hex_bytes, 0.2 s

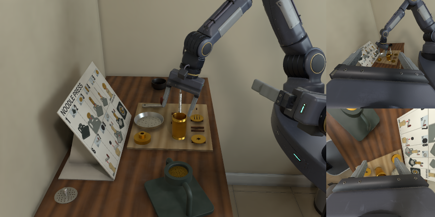R 46 516 911, -28 96 -8, -93 -24 29, 80. L 233 273 552, -39 7 92, 88 31 35, 110. Base. Camera 731, 0 50 87, 100 0 0

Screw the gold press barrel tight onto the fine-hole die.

54C8338568EC77B50444F800800800800800800000800800800
